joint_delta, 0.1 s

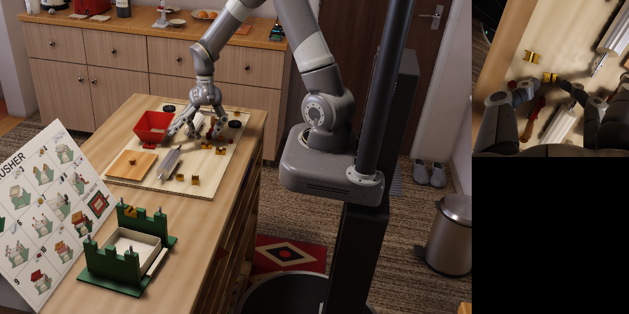R joints 32 29 7 114 -7 57 -75, 469 -152 64, -10 24 -97, 89 46 2, 37, tips 0 -32 175, 30 125 157, 0 29 178, -30 124 157. Torso joints 798. Base. Camera 36 1229 877, 19 -82 -53, -97 -25 4

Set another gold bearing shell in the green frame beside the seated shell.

R518472526532484476410494t500503500i500500500m500497500r500501499 B500500500
